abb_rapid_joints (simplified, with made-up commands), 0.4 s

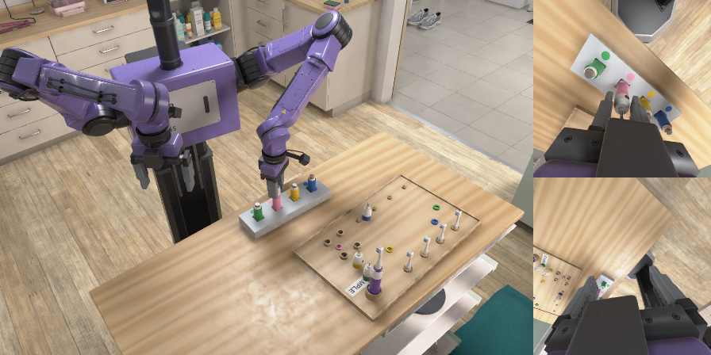R joints 152 28 46 94 109 104 -137, 475 -159 366, 0 0 -100, -57 -82 0, 94. L joints 135 40 38 132 -57 -65 -53, 367 163 108, 0 0 -100, -61 79 0, 33. Torso joints 786. Base. Camera 1244 -270 1004, -69 32 -65, 46 89 -5
T_ROB_R: MoveAbsJ [152.4,28.5,45.6,93.8,108.5,103.9,-136.8], v10, fine, tool0;
T_ROB_R: g_MoveTo 94.0;
T_ROB_L: MoveAbsJ [135.1,40.3,37.9,132.1,-57.1,-65.1,-53.4], v10, fine, tool0;
T_ROB_L: g_MoveTo 32.8;
Set_torso [786.3];
Set_base [0.0,0.0,0.0];

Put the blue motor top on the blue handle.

T_ROB_R: MoveAbsJ [152.4,28.4,45.6,93.8,108.5,103.9,-136.7], v10, fine, tool0;
T_ROB_L: MoveAbsJ [144.8,44.6,35.0,130.1,-46.4,-71.8,-45.1], v150, fine, tool0;
T_ROB_L: g_MoveTo 41.8;
